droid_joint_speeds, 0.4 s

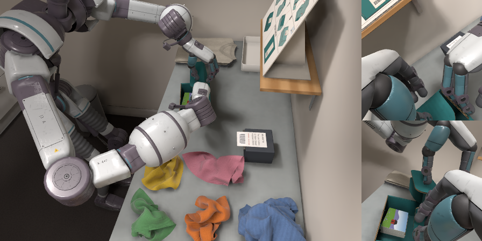R joints 81 49 -68 104 122 -53 -47, 604 -27 959, -23 43 -88, 13 90 41, 8, tips 22 44 153, 30 72 154, 6 72 154. L joints 82 38 -59 129 38 -102 67, 621 59 1026, 1 1 -100, -100 3 -1, 29, tips 21 -33 153, 30 -83 154, 6 -82 155. Torso joints 473. Base. Camera 774 -872 1728, -19 68 -71, 98 21 -7

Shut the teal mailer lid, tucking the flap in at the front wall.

[-0.04, 0.01, -0.02, 0.07, -0.05, 0.06, 0.02, 0.93, 0.000, 0.000, 0.000, 0.000, 0.000, 0.000, 0.000, 0.000, 0.000, -0.11, 0.00, 0.00, 0.00, 0.05, 0.01, 0.04, 0.75, 0.000, 0.000, 0.000, 0.000, 0.000, 0.000, 0.000, 0.000, 0.000, 0.000, 0.000, 0.000, 0.000]
